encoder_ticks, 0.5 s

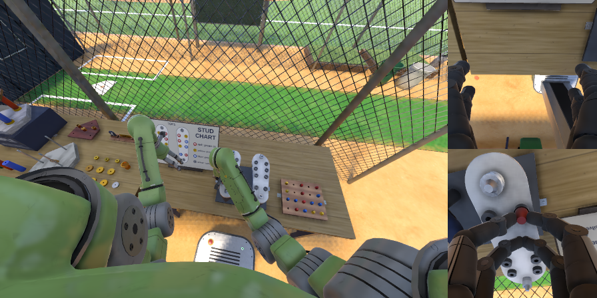R joints -42 0 25 88 121 138 87, 412 65 195, 14 -2 -99, 16 99 0, 9, tips 18 -13 144, 18 12 144, -18 4 145, -18 -4 145. L joints 26 -32 79 69 68 -157 132, 397 352 286, 0 0 -100, 0 -100 0, 126, tips 18 74 147, 18 -74 147, -18 -74 147, -18 74 147. Torso joints 819. Base. Camera 104 15 914, 56 10 -83, 18 -98 0
1569,2046,2331,3052,3428,3615,3036,9,18,-13,144,18,12,144,-18,4,145,-18,-4,145,2343,1688,2950,2830,2824,256,3553,126,18,74,147,18,-74,147,-18,-74,147,-18,74,147,819,0,0,2048

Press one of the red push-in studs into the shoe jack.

1571,2045,2345,3051,3413,3637,3017,14,18,-16,144,18,15,145,-18,7,145,-18,-7,145,2342,1690,2948,2830,2823,257,3553,126,18,74,147,18,-74,147,-18,-74,147,-18,74,147,819,0,0,2048
